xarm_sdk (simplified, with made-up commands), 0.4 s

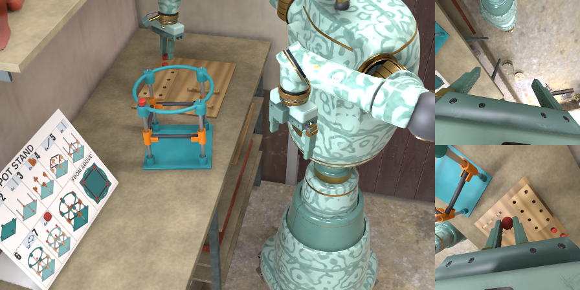R 394 -491 209, 16 8 -98, 44 -90 0, 23. L 313 252 379, 0 0 -100, -23 97 0, 110. Base. Camera 807 1109 1228, -26 -71 -66, -93 37 -4
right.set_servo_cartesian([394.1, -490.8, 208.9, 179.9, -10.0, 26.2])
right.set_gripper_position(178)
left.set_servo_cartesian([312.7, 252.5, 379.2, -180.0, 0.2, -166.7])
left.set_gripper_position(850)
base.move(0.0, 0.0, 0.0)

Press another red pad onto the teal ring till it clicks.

right.set_servo_cartesian([442.7, -416.8, 264.7, 180.3, -10.3, 9.5])
right.set_gripper_position(3)
left.set_servo_cartesian([312.7, 252.6, 379.2, -179.9, 0.2, -166.7])
base.move(0.0, -0.1, 0.0)
